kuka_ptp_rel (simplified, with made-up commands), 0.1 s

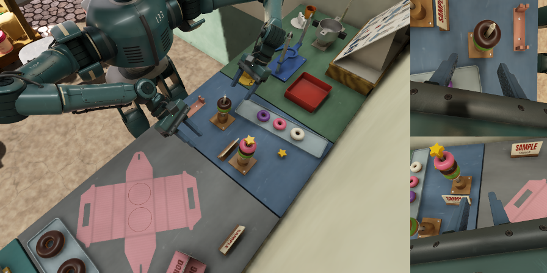R joints 122 38 -122 130 -134 51 -89, 476 -71 999, 71 31 -64, 40 -92 0, 34. L joints 99 66 -95 114 -63 71 -50, 405 193 973, -2 -49 -87, -100 7 -1, 69. Torso joints 347. Base. Camera 778 -269 1627, -40 31 -86, 62 78 0

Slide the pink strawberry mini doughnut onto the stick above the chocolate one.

R: PTP_REL {A1 0.04, A2 0.00, A3 0.02, A4 0.07, A5 0.00, A6 0.06, A7 0.04}
L: PTP_REL {A1 -1.19, A2 -1.75, A3 -0.09, A4 -5.08, A5 -0.44, A6 2.04, A7 -5.67}
